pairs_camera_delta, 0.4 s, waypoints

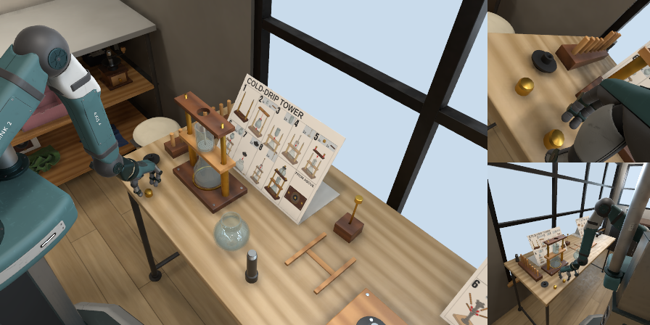R -307 78 1290, 0 72 70, 55 -58 60, 42, tips 16 18 124, 21 74 126, 4 74 125. Base. Camera 993, 0 -72 -70

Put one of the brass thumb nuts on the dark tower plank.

position x=+0 y=+13 z=+13 rotation rx=+0.1 ry=+0.2 rz=-0.1 grip=-4 thumb thumb_x=+0 thumb_y=+2 thumb_z=+0 index index_x=+0 index_y=-1 index_z=+0 middle middle_x=+0 middle_y=-1 middle_z=-1 | base forward=+0 left=+0 turn_left=+0.0
